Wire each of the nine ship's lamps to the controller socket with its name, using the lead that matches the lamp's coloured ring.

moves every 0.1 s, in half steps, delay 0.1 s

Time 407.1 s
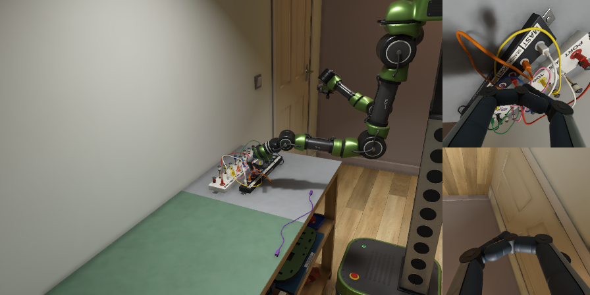C523 R651642785486552584404472502000t500482646i512478597m488520646e697643682 L528686619471586541404471493000t500517646i512521597m488480647e644645575

hold
L501498498
hold
hold
L503482495
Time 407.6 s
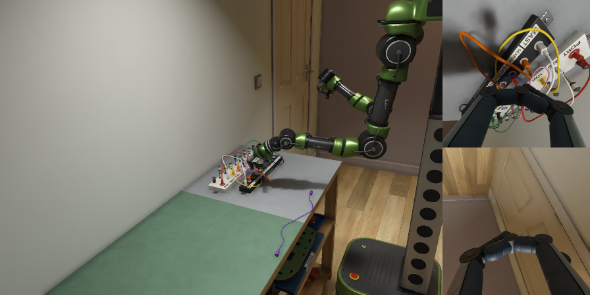C523 R651642785486552584404472502000t500482646i512478597m488520646e697643682 L528685619471586541404472493000t500517646i512521597m488480647e644645575

L505464489
L510438485503498499500
L512422481508494497500
L512418477519486494500
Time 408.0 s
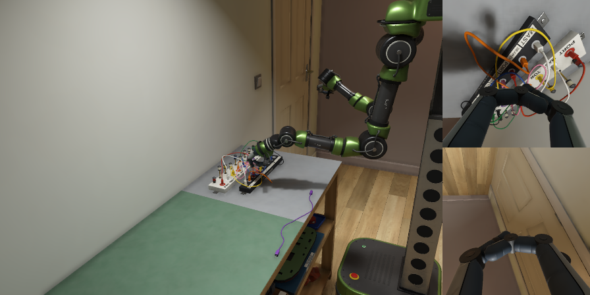C523 R651642785486552584404472502000t500482646i512478597m488520646e697643682 L529677617471586542404472492000t500517646i512521597m488480647e645645574

L510428471530480490500
L508442466536474487500
L506456461538472486500
L507468454538472486500
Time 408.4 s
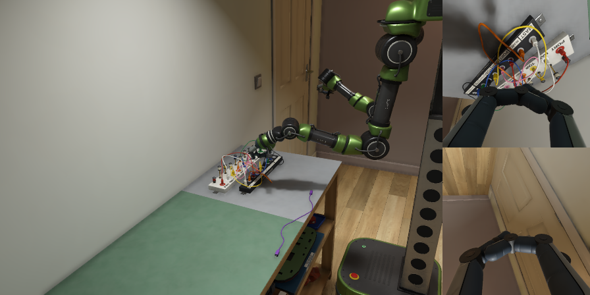C523 R651642785486552584404472502000t500482646i512478597m488520646e697643682 L530667612470579553405481475000t500517646i512521597m488480647e646645573

L508480448538472487500
L508490444538470487500
L509496442539470488500
L509500442539470488500
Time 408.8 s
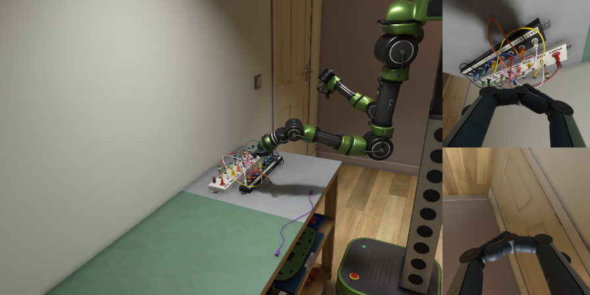C523 R651642785486552584404472502000t500482646i512478597m488520646e697643682 L531664605467570563409494459000t500517646i512521597m488480647e650645572

L509500442538470490500
L511502443538470490500
L511502443538470490500
L511502443538470490500
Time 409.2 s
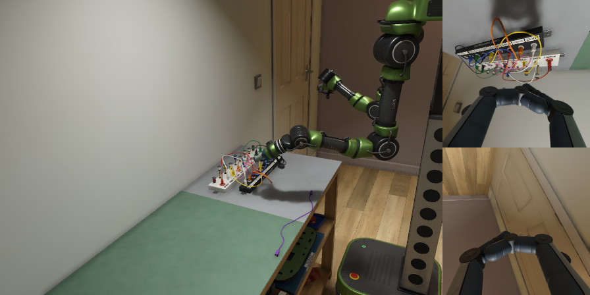C523 R651642785486552584404472501000t500482646i512478597m488520646e697643682 L532664594458555572418512443000t500517646i512521597m488480647e655646572

L511502443538470490500
L510502445538470490500
L510502445538470490500
L510502445538470490500
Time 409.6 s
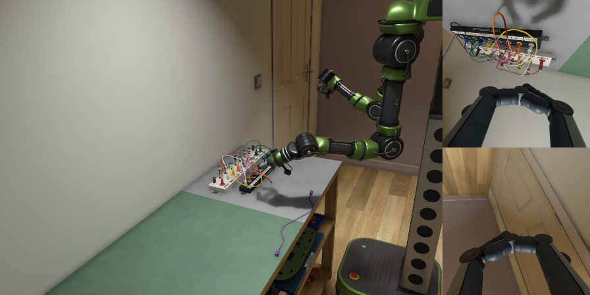C523 R651642785486552584404472502000t500482646i512478597m488520646e697643682 L533664587450543575429528436000t500517646i512521597m488480647e659645572

L510500445539470493500
L510502445539470493500
L510502445539470493500
L510502445539470493500
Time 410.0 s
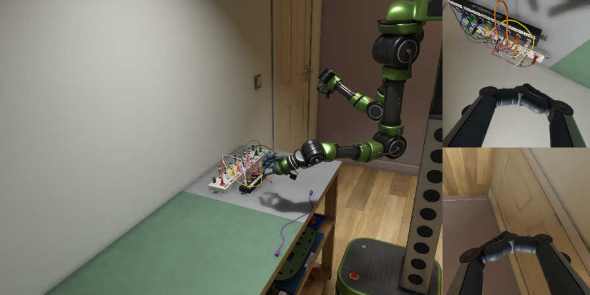C523 R651642785486552584404472502000t500482646i512478597m488520646e697643682 L534664576437528573443548433000t500517646i512521597m488480647e661645574

L512500445539470493500
L512502445539470493500
L512502445538470495500
L509502446538468495500
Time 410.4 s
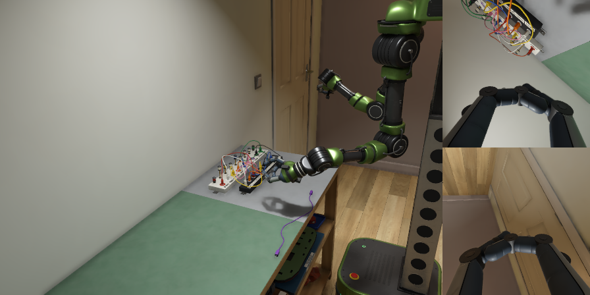C523 R651642785486552584404472502000t500482646i512478597m488520646e697643682 L535664568428516567455563436000t500517646i512521597m488480647e664645576

L509500446538468495500
L511500447538468495500
L511500447538470495500
L511502447538470495500
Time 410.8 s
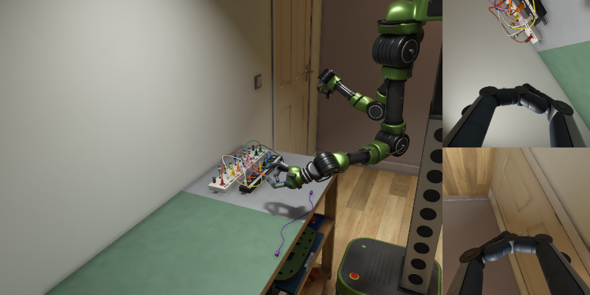C523 R651642785486552584404472502000t500482646i512478597m488520646e697643682 L536664559417505555468577445000t500517646i512521597m488480647e666645577

L509500446538468495500
L509500446539468497500
L511500447539468497500
L511500447539468497500
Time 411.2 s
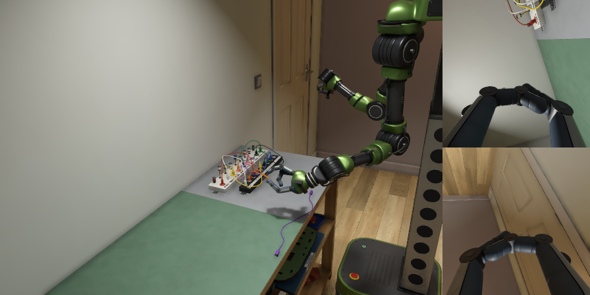C523 R651642785486552584404472502000t500482646i512478597m488520646e697643682 L538664550408497540479589459000t500517646i512521597m488480647e667644579

L510500449538468496500
L508500448538468496500
L508500448538468499500
L508500448538468499500
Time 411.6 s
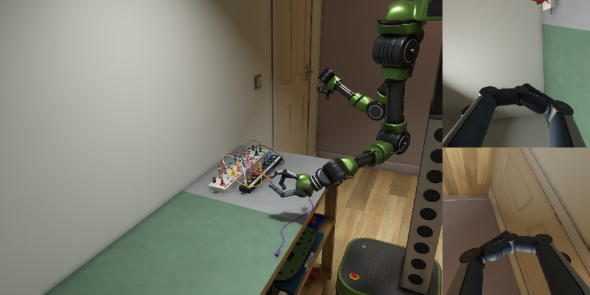C523 R651642785486552584404472502000t500482646i512478597m488520646e697643682 L539664542403492521487596476000t500517646i512521597m488480647e668644580

L508500448538468499500
L508500448538468499500
L508500448538468499500
L508502448538468499500
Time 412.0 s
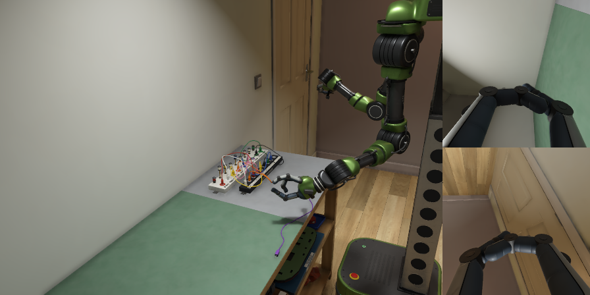C523 R651642785486552584404472502000t500482646i512478597m488520646e697643682 L540665533401490501490599495000t500517646i512521597m488480647e668644581

L510504449538468499500
L508512453538468501500
L506522456538468501500
L506532461538468501500
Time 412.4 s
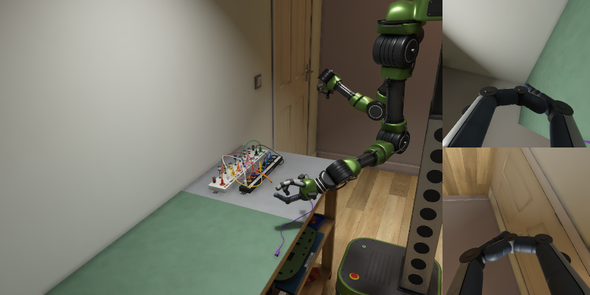C523 R651642785486552584404472502000t500482646i512478597m488520646e697643682 L541666523403492479488598518000t500517646i512521597m488480647e668644581

L506536465538468501500
L505538467539466502500
L504540469539466502500
L504540469538466504500
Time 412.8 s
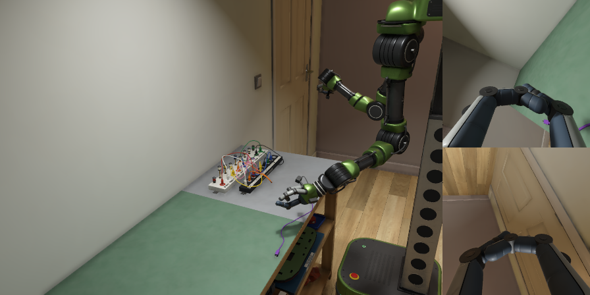C523 R651642785486552584404472502000t500482646i512478597m488520646e697643682 L542672518408497462483593534000t500517646i512521597m488480647e667644580

L504540469537468503500
L504540469537468503500
L504540469537468503500
L504540469538466504500
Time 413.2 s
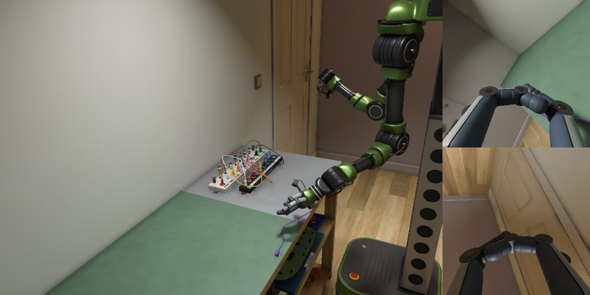C523 R651642785486552584404472502000t500482646i512478597m488520646e697643682 L542679512416506446474584549000t500517646i512521597m488480647e665645578

L502538470538466504500
L500536473538466504500
L499534479536470504500
L500522487525478504500
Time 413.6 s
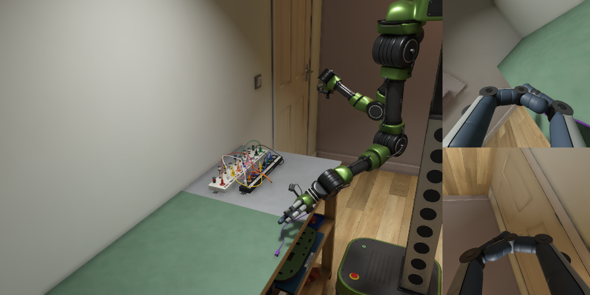C523 R651642785486552584404472502000t500482646i512478597m488520646e697643682 L543686507428517433462571559000t500517646i512521597m488480647e662645576

hold
hold
hold
hold
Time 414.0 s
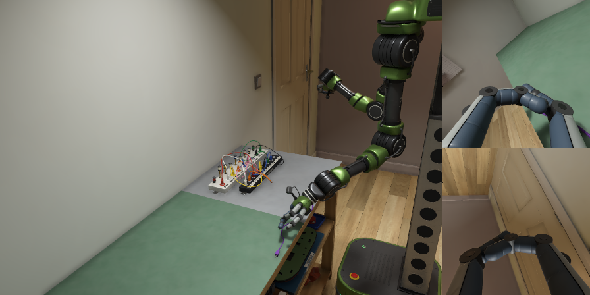C523 R651642785486552584404472502000t500482646i512478597m488520646e697643682 L543688506432522430457566562000t500517646i512521597m488480647e661645575

L500508496513490502500
L497516492525478504500
L496522491533470505500
L494522490535468506500
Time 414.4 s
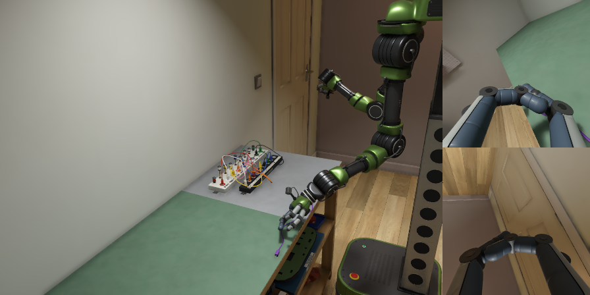C523 R651642785486552584404472502000t500482646i512478597m488520646e697643682 L542690505439529426450558564000t500517646i512521597m488480647e660645574

L496520491538466505500
L495518493538466505500
L496514494537466507500
L496512494535468506500
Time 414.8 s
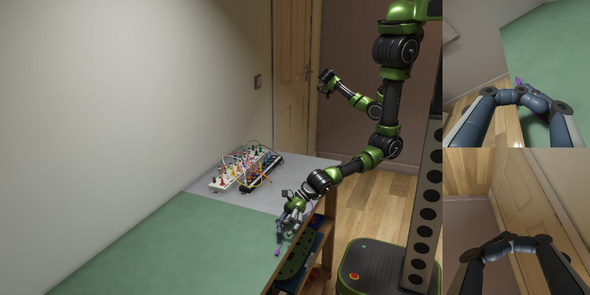C523 R651642785486552584404472502000t500482646i512478597m488520646e697643682 L541694504452543423436543564000t500517646i512521597m488480647e656646572

L497508496524478505500
L499504497514488503500
hold
hold
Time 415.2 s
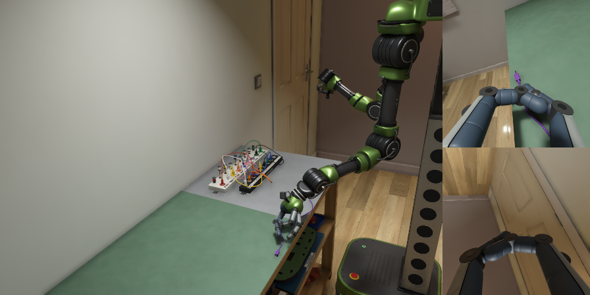C523 R651642785486552584404472501000t500482646i512478597m488520646e697643682 L541695503458550424429535562000t500517646i512521597m488480647e654646571

hold
L486508475500498500500
L470518452
L462526441
L470530449500496500500
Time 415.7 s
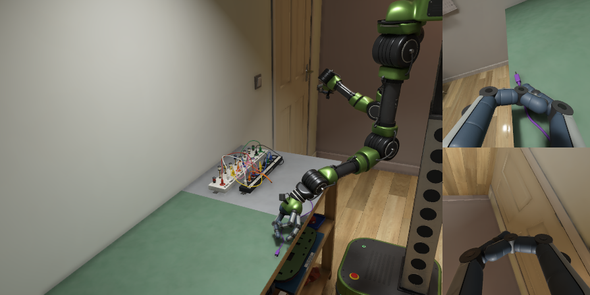C523 R651642785486552584404472502000t500482646i512478597m488520646e697643682 L538697499459550424429535561000t500517646i512521597m488480647e648645568

L481530466
L491528482
L497524492500498500500
L501520498
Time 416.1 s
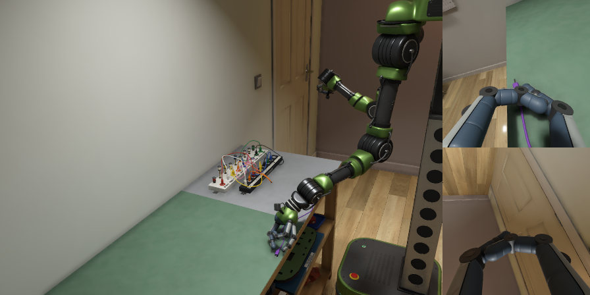C523 R651642785486552584404472501000t500482646i512478597m488520646e697643682 L535703493461550423428535560000t500517646i512521597m488480647e643645565

L500512500
Lt500501500
L503508499t500503501
Lt500505501
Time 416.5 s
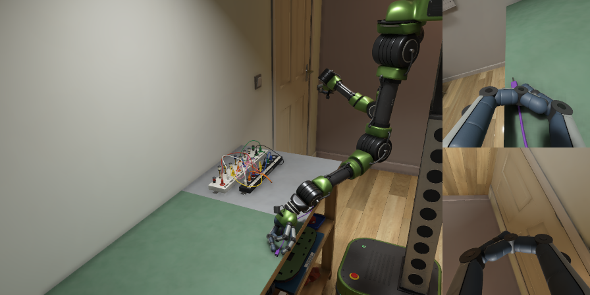C523 R651642785486552584404472502000t500482646i512478597m488520646e697643682 L534704493460549423427535559000t500515645i512521597m488480647e642644565

Lt500507502
Lt500509503
Lt500504501m500515496
Lt500485497m500517494
Lt500484497m500517494
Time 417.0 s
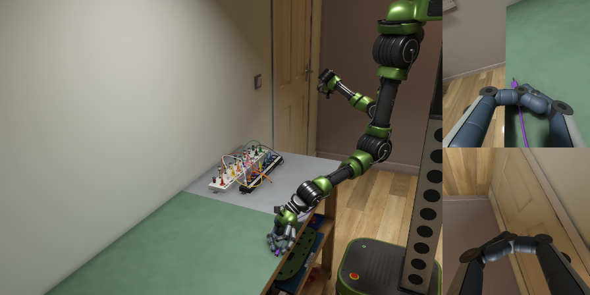C523 R651642785486552584404472502000t500482646i512478597m488520646e697643682 L534704493460549423427534559000t500514645i512521597m488490644e642644565

Lt500486497m500514494
Lt500489497m500516493
hold
hold
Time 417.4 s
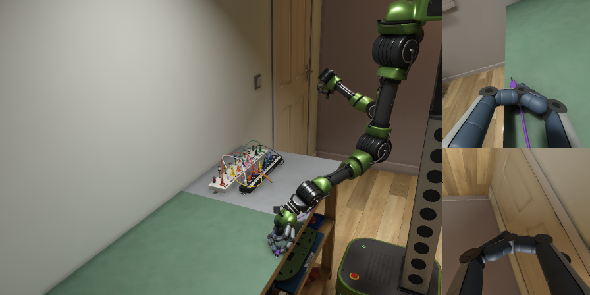C523 R651642785486552584404472502000t500482646i512478597m488520646e697643682 L534704494461550423427535559000t500510646i512521597m488490644e642644565

hold
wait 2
L505486498
L504464500498504499500
L504438511489512495500
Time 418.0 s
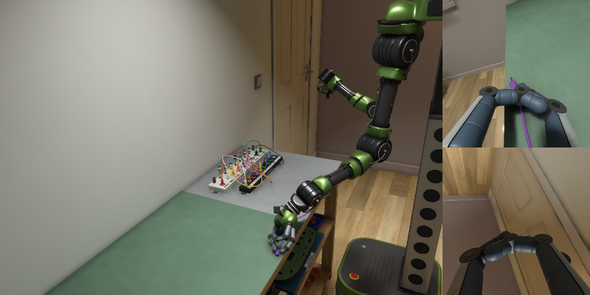C523 R651642785486552584404472501000t500482646i512478597m488520646e697643682 L535702493461550423428535560000t500509646i512521597m488489644e643645565

L502422523483522489500
L504420538477530484500
L504422547473534482500
L505428552470536483500
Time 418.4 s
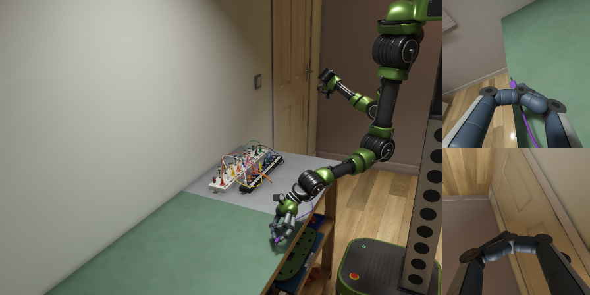C523 R651642785486552584404472502000t500482646i512478597m488520646e697643682 L535690498453544424440547565000t500509646i512521597m488489644e648645568

L504430554470538483500
L504432554472538484500
L503432553472538484500
L503432553471538486500
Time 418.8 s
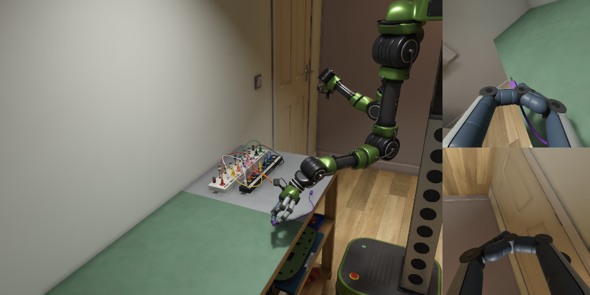C523 R651642785486552584404472502000t500482646i512478597m488520646e697643682 L535677509439537430462565566000t500509646i512521597m488489644e654646571

L503430553470536485500
L504430554470536485500
L503430553470538485500
L504432551471538486500
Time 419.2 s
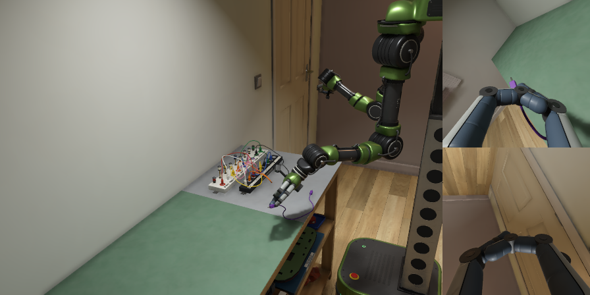C523 R651642785486552584404472502000t500482646i512478597m488520646e697643682 L535667517429531436479577561000t500509646i512521597m488489644e658645573

L503434553470538487500
L504442560470538487500
L504456569470538487500
L504474578470538487500
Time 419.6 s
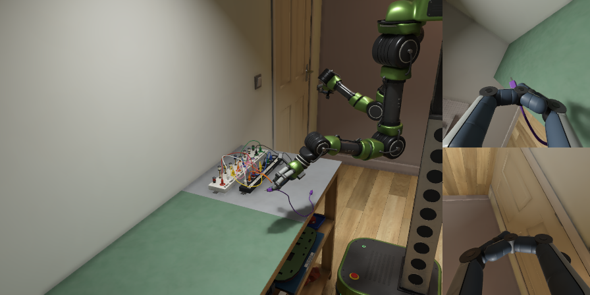C523 R651642785486552584404472502000t500482646i512478597m488520646e697643682 L535657527419528448498587550000t500509646i512521597m488490644e660645573

L502488581470538487500
L503494584470538489500
L502498586470538489500
L504500587470538489500
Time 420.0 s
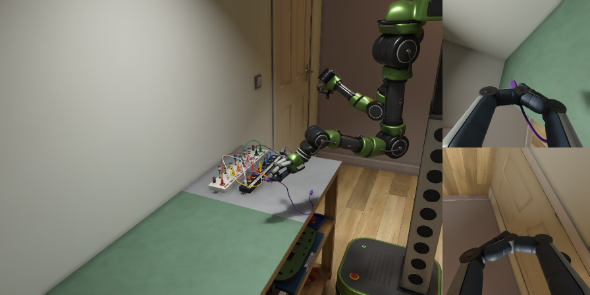C523 R651642785486552584404472502000t500482646i512478597m488520646e697643682 L535656541411526462513594533000t500509646i512521597m488490644e664645574

L502500586470538489500
L502500586470538489500
L502498586470538489500
L502498586470538489500
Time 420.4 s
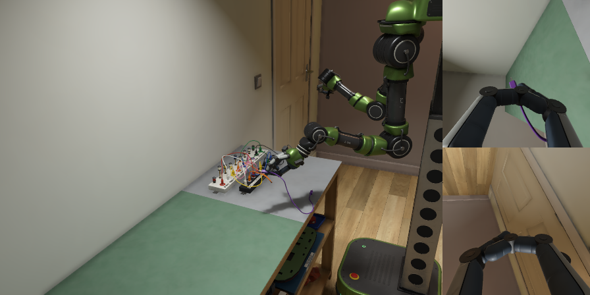C523 R651642785486552584404472502000t500482646i512478597m488520646e697643682 L535656556406526477524596512000t500509646i512521597m488490644e666645573

L502498586470538489500
L501498588470538489500
L501498588470538489500
L501498588469538491500
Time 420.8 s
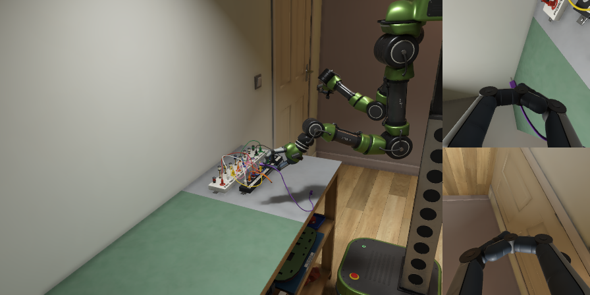C523 R651642785486552584404472502000t500482646i512478597m488520646e697643682 L534656571405529493530595489000t500509646i512521597m488490644e666645571

L501498588469538491500
L501498588469538491500
L500498589469538491500
L500498589469538491500
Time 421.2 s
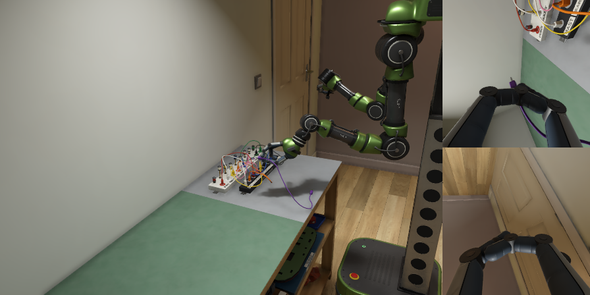C523 R651642785486552584404472502000t500482646i512478597m488520646e697643682 L534655586406534507530589465000t500509646i512521597m488490644e662645570

L500498589469538491500
L500496589468538493500
L502498590466538492500
L501496592466536492500
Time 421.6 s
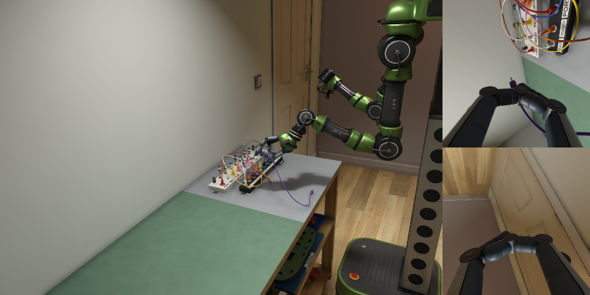C523 R651642785486552584404472502000t500482646i512478597m488520646e697643682 L534655601411541520524579444000t500509646i512521597m488490644e657646571

L501498592466536492500
L498496593468536493500
L498498593468536493500
L500496594468536493500
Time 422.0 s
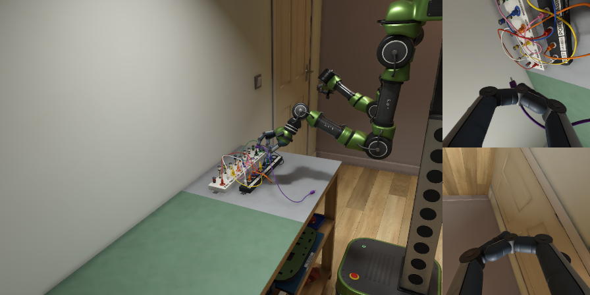C523 R651642785486552584404472502000t500482646i512478597m488520646e697643682 L534656617418550529514566426000t500509646i512521597m488490644e649645575

L500496594465536494500
L500496594465536494500
L499496596465536494500
L501496597465536494500
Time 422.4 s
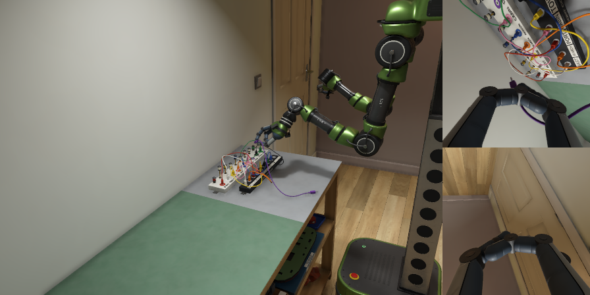C523 R651642785486552584404472502000t500482646i512478597m488520646e697643682 L534656633427559534500549413000t500509646i512521597m488490644e641644582

L501496597464534496500
L500496598464534496500
L500496598464534496500
L499496600464534496500
